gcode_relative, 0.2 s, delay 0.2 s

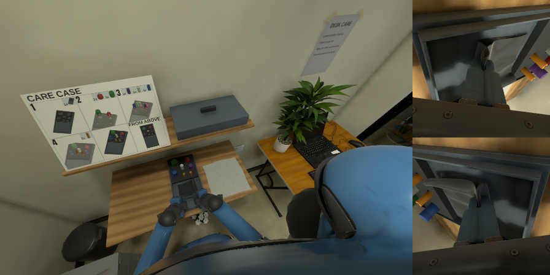R 392 -56 39, 55 30 -78, -82 1 -57, 3. L 394 18 37, 53 -33 -78, 82 -2 57, 4. Base. Camera 102 -24 905, 61 -20 -76, -32 -95 0

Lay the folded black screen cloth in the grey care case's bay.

T1 G91 G1 X0.0 Y0.0 Z0.0 A0.0 B0.0 C0.0 S4.4
T2 G91 G1 X0.0 Y0.0 Z0.0 A0.0 B0.0 C0.0 S0.0
